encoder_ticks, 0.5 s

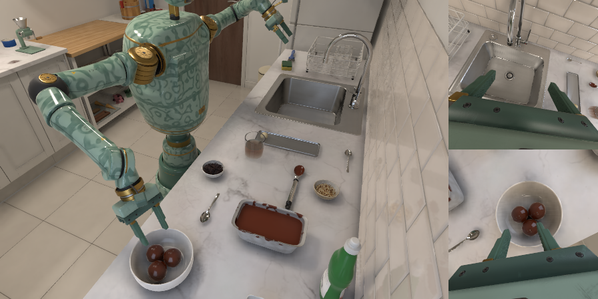R joints 69 107 -85 98 -103 50 -4, 345 -648 95, 43 -13 -90, -28 -96 0, 55. L joints 66 91 -31 136 -133 97 21, 416 381 330, 71 6 -70, 8 -100 0, 110. Torso joints 383. Base. Camera 687 -973 716, -31 72 -62, 91 40 0
2833,3265,1076,3164,877,2615,2007,55,2794,3078,1691,3594,531,3154,2286,110,383,0,0,2048

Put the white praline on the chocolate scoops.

2816,3299,1179,3439,667,2747,2279,55,2794,3078,1691,3594,531,3154,2286,110,383,0,0,2048
